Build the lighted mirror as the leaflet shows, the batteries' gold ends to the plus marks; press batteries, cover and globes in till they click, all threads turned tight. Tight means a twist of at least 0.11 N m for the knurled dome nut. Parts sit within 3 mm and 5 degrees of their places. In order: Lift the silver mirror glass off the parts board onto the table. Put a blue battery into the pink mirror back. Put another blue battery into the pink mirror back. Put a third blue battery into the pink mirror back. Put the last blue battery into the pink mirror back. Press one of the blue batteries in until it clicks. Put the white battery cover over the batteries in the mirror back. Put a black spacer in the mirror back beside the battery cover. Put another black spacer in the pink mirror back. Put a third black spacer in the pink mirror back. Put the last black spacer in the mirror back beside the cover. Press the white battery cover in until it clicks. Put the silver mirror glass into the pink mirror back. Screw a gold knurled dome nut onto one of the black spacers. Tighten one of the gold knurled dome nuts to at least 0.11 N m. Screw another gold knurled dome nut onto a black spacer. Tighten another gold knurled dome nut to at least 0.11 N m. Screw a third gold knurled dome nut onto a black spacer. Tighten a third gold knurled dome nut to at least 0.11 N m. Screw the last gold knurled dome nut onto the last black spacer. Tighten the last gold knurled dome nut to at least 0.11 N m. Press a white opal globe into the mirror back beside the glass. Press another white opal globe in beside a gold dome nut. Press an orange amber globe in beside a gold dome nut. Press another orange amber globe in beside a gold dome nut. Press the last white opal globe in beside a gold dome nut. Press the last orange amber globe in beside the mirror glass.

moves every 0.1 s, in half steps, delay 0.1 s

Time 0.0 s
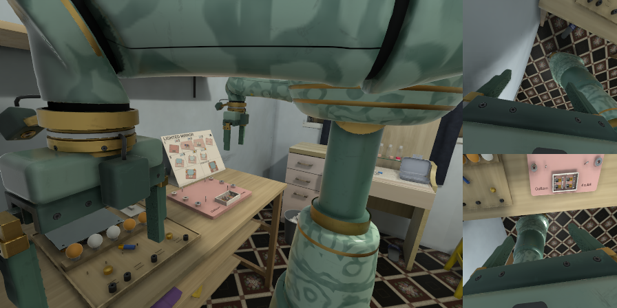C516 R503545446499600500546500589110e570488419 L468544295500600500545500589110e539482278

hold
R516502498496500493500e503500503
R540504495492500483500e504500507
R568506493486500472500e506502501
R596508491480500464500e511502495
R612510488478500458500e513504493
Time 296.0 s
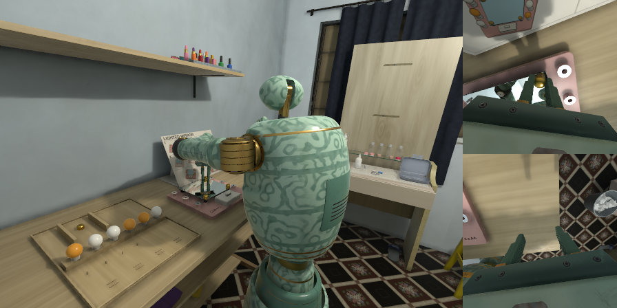C516 R548591565500600500548500588062e617555562 L467613536499600500591500541022e452554465

L502498500500570500500
L502498500500594500493
L502498500500604500500
L502498500500606500500
L502498500502606500500
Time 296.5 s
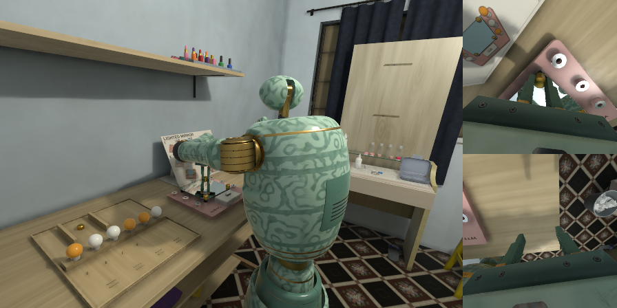C516 R548592565500600500548500588062e617555562 L467614536499600500598501480021e452557465

L502498500502606500500
L502498500500604500500
L502498500500606502500
L502498500500606502500
L502498500500604500500
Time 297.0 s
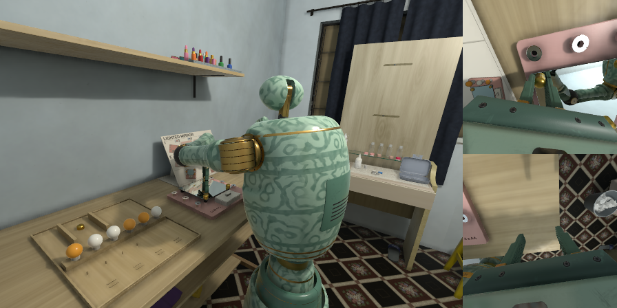C516 R548591565500600500548500588062e617555562 L468614536499600500548501412021e453561465

L500498500500604500500
L500498500500606500500
L500498500500606500500
L500498500500604500500
L500498500502606500500
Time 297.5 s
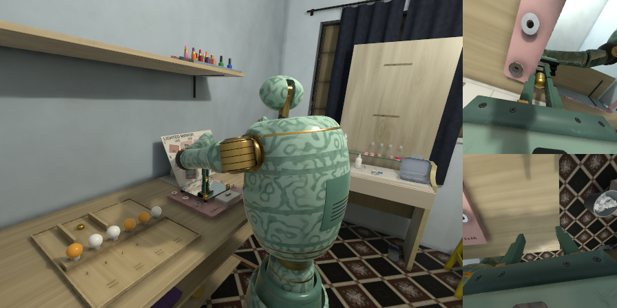C516 R548591565500600500548500588062e617555562 L468614536499600500447500415021e455565465

L500498500502606500500
L500498500500606500500
L502498498500606500500
L502498498500588500500
L502498498500564500500
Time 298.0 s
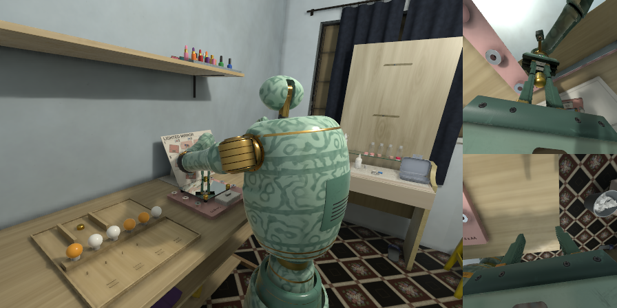C516 R548592565500600500548500588062e617555562 L468613536499600500400499493022e457568465

L500498500500534500500
hold
hold
L500498498502502500510
L500498498502502500509
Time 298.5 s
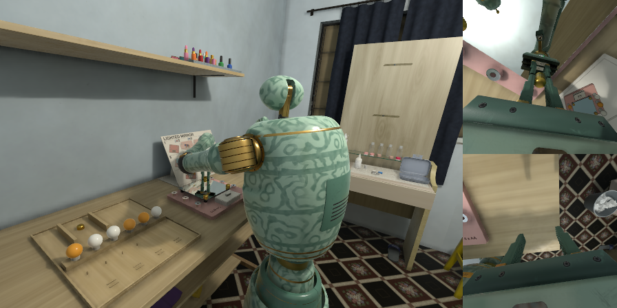C516 R548591565500600500548500588062e617555562 L468613536499600500402499522021e457569465

hold
L502500500
L502498500500496500500
L502488500500480500500
L500478500500462500500
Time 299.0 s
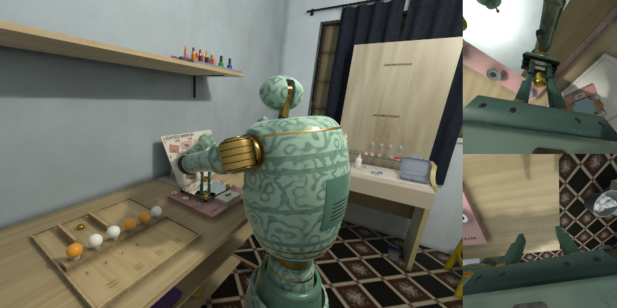C516 R548592565500600500548500588062e617555562 L468613536500600501402500522030e457570464

L500474498500452500500
L500470498498452500500
L502460500498470500500
L497454495500484500500
L472462465500482500500
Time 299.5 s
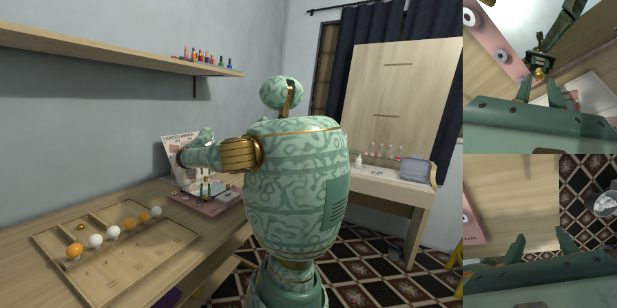C516 R548592565500600500548500588062e617555562 L468605536499600500401499486030e455564465

L443476435500470500500
L421490413500452500500
L413496403500436500503
L412500399498424498500
L412498399498420498500
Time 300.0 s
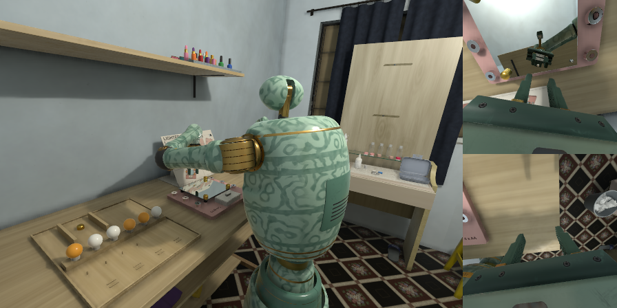C516 R548592565500600500548500588062e617555562 L450600517499600501415500447033e440560449

L410500397498418500500
L410500399500416500500
L412500401500418498500
L410498399498418498500
L412498401498418500503
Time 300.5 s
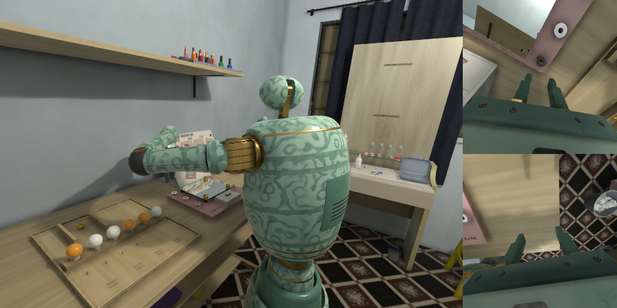C516 R548591565500600500548500588062e617555562 L427601491500600501474501403033e428555420

L412498401498418500500
L412500401500418500500
L413500403500418500500
L412498401498418500500
L413498403498420500500
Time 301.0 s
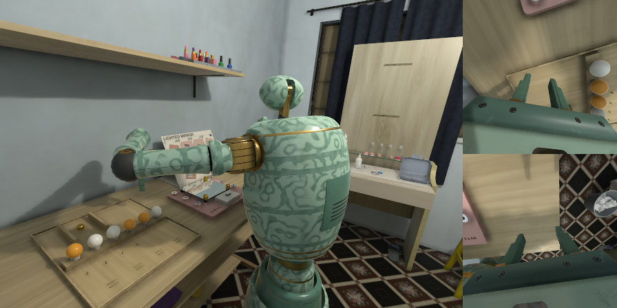C516 R548591565500600500548500588062e617555562 L404601464500600501548501413036e427551397

L411498401500418500500
L412498401500422502500
L412498401498432502500
L413498403498444500500
L419500409500462500500
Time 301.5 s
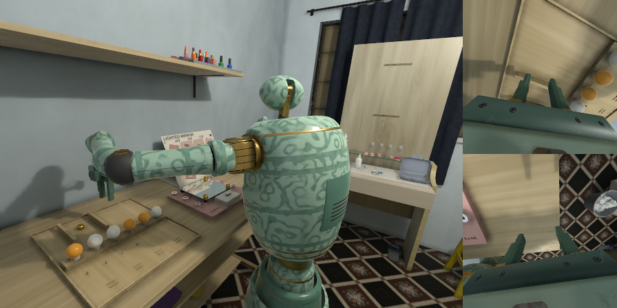C516 R548591565500600500548500588062e617555562 L382600441500600501591500459036e429548385

L427502418500476502500
L448512442
L470520468
L489516488
hold
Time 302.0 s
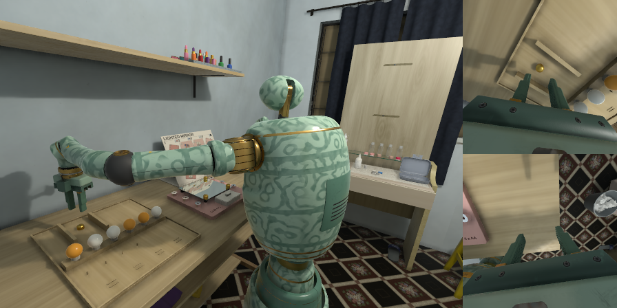C516 R548591565500600500548500588062e617555562 L366603422500600501598500479036e429549386

hold
hold
hold
L500514502
L503532503
L502550502
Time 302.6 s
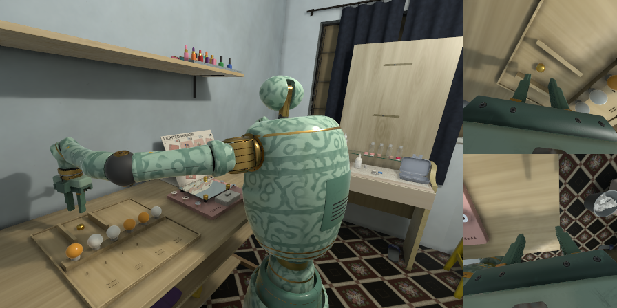C516 R548591565500600500548500588062e617555562 L366605422500600501598501478036e429550386

L502558500
L502554500
L500544500
L500530500
L502520500
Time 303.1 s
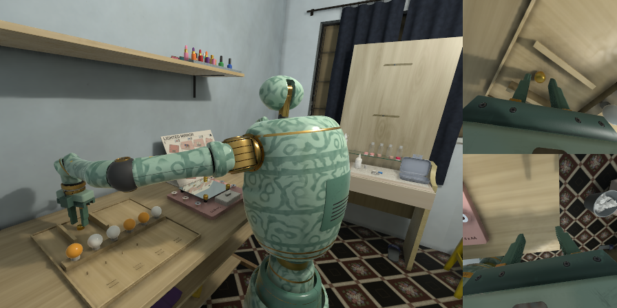C516 R548591565500600500548500588062e617555562 L366618423500600501598500478036e429555387

L502512500
hold
hold
hold
L500498498500500500493
hold
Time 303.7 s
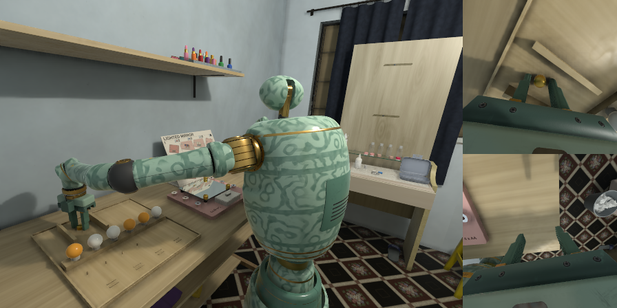C516 R548591565500600500548500588062e617555562 L366622423500600501598500478036e429556388

L500498500500500500493
hold
L502498500500500500493
hold
L500498500500500500493
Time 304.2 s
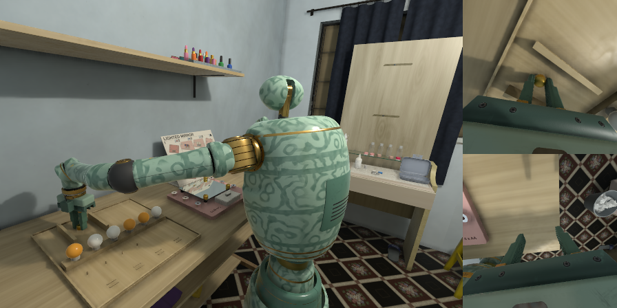C516 R548591565500600500548500588062e617555562 L366621423500600500598500478022e429556388

hold
L502488502
L507468505
L512442510500498500500
L518416518e499464486
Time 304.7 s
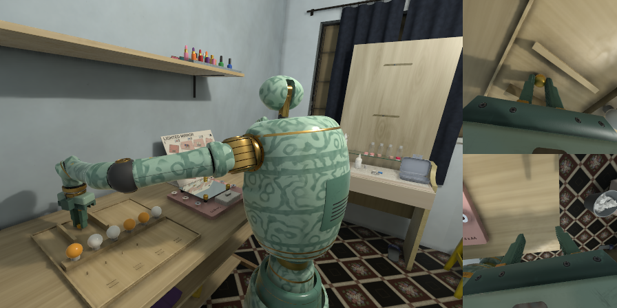C516 R548591565500600500548500588062e617555562 L366620423500600500598500478022e429555387

L535414537500492500500
L556430559500482500500
L577456579500472498500
L585480588500462498500
L588496593500456498500
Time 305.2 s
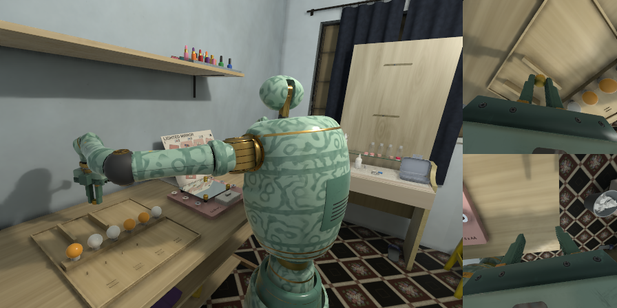C516 R548591565500600500548500588062e617555562 L378600436499600500600501491022e430548384

L591502595500454498500
L591500595502452498500
L592500592502452498500
L593500594500452498500
L593502594500452498500e490490566
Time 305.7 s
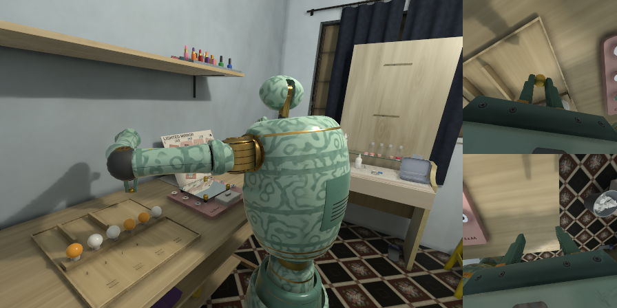C516 R548591565500600500548500588062e617555562 L401600460499600500595501532022e427548392

L590500593500452500500
L591498595502450500500
L591500595502450500500
L588500593500452500500
L585502588500454500500
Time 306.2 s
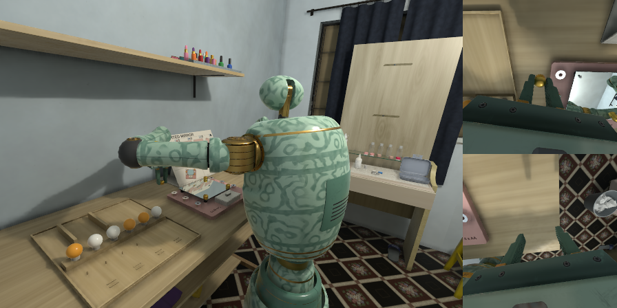C516 R548591565500600500548500588062e617555562 L425600485499600500571501570022e426545413

L579508581502458500500
L558522557502466500500
L526536527502478500500
L508536507502488498500
L500518498
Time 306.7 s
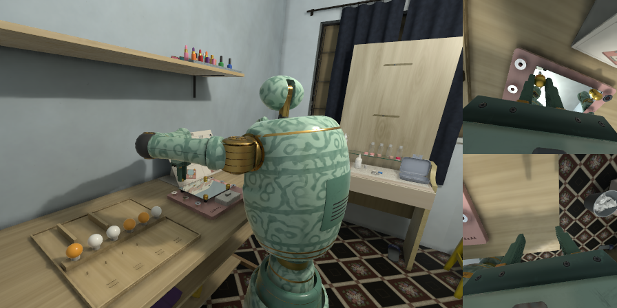C516 R548592565500600500548500588062e617555562 L442605503499600499545501589022e429545431

L500504498500498500500
hold
hold
hold
hold
L503504497502500502500
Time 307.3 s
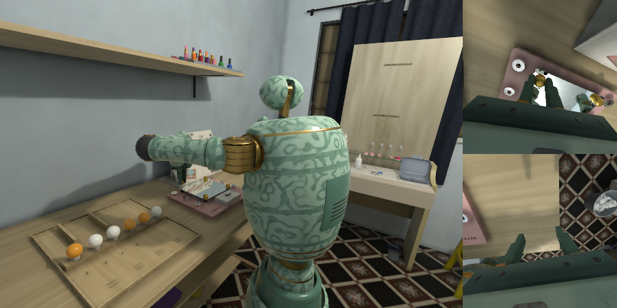C516 R548591565500600500548500588062e617555562 L441608503500600499542501591022e429546431

L507510494503500503500
L505514493
L501512496
L500512500
L500512500
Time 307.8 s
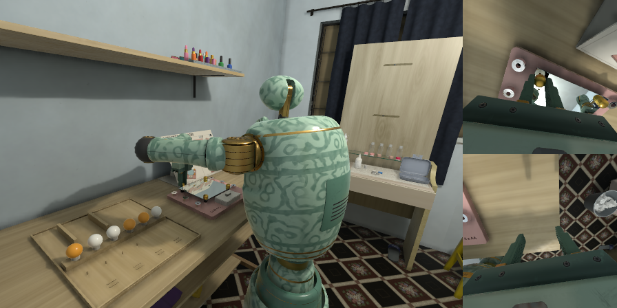C516 R548591565500600500548500588062e617555562 L442610502498600501542500591022e429548430

L502510500
L502508498502504500500
L502504498502524500500
L502502498500548500500
L500502498498576500500
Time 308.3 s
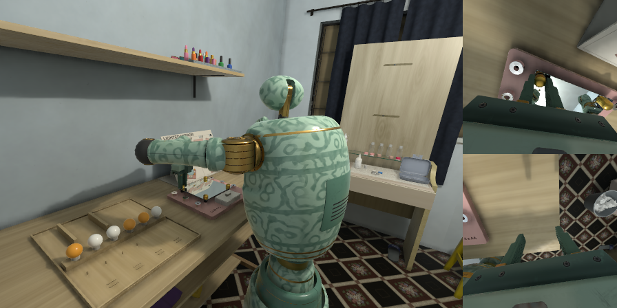C516 R548591565500600500548500588062e617555562 L442613502499600501545499589022e429549430

L500502498498598502500
L500502498500610502500
L500502498498612500500
L500500498498612500500
L500500498498612502500
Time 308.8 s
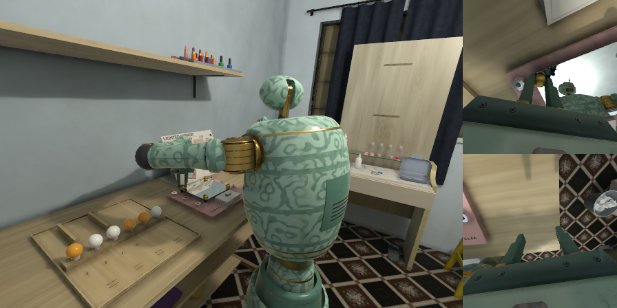C516 R548591565500600500548500588062e617555562 L442613502499600501598501520022e430554430

L500500498498612502500
L500500500498610502500
L500500500500610502500
L500500500500612502500
L500500500498612502500
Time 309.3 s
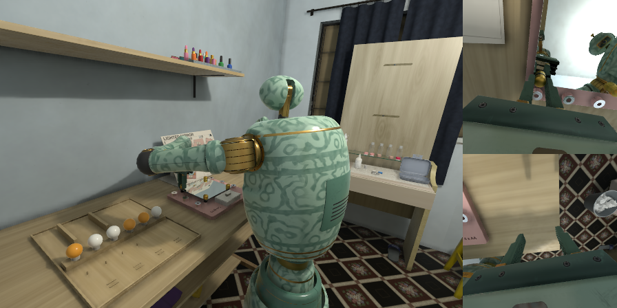C516 R548591565500600500548500588062e617555562 L442613502499600501569502427022e431559429

L500500500498612502500
L500500500500612502500
L500500500500612500500
L502500500498610500500
L502500500500610502500
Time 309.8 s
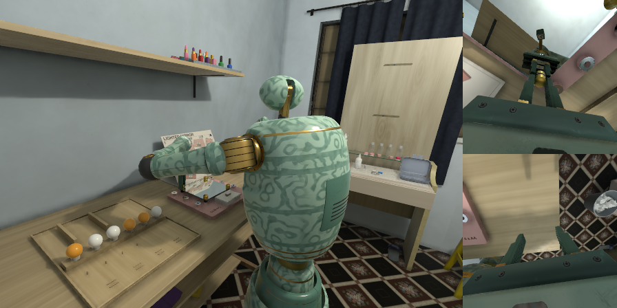C516 R548591565500600500548500588062e617555562 L442613502499600501473501404022e432564430

L502500500500612502500e511528502
L502500500498612500500
L502500498498612500500
L502500498498612502500
L502500498498610502500
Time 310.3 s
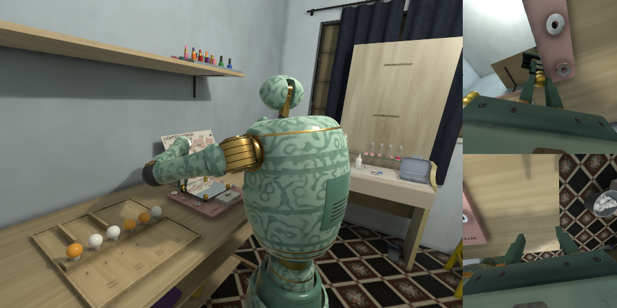C516 R548591565500600500548500588062e617555561 L442613502499600501404499472022e434570430

L502500498498610502500
L502500498498610500500e513526503
L502500498498608500500
L502500498500590502500e518532506
L502500498500566502500e536554515
